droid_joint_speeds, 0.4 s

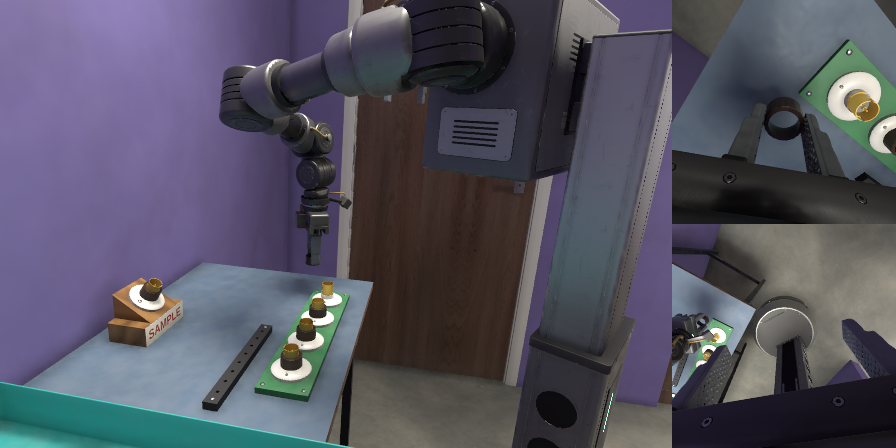R joints 150 25 -138 117 -52 40 -172, 453 -239 485, 0 0 -100, -26 -97 0, 110. L joints 78 10 -108 91 -70 -12 49, 473 79 94, 1 0 -100, -85 53 -1, 36. Torso joints 860. Camera -242 795 453, 65 -72 -26, -74 -68 4

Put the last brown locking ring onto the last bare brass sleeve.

[0.00, 0.00, 0.00, 0.01, 0.00, 0.00, 0.00, 0.00, 0.03, 0.13, -0.13, 0.52, 0.02, -0.15, 2.04, 0.76, 0.000]
